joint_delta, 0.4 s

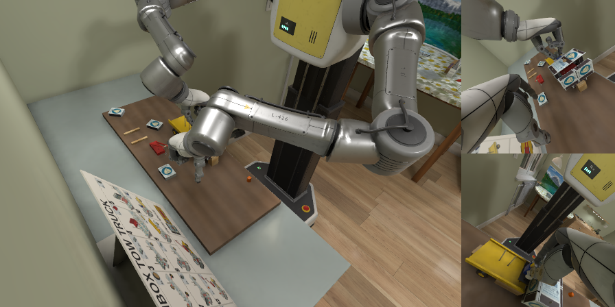R joints 72 33 -75 97 116 -93 -102, 490 -54 987, -5 0 -100, -100 2 5, 3, tips 16 36 134, 17 62 135, 7 49 68, -11 46 60. L joints 56 47 -59 100 91 -59 -35, 620 98 986, 0 -1 -100, -2 100 -1, 52, tips 11 -4 134, 16 -98 136, 7 -47 80, -11 -44 71. Torso joints 845. Base. Camera 879 525 1535, -49 -51 -70, -77 64 7

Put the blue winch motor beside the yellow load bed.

R497501499503495503498497t500517494i503483493m500500500r500500500 L500500500499501500499499t500500500i500500500m500500500r500500500 B500500500
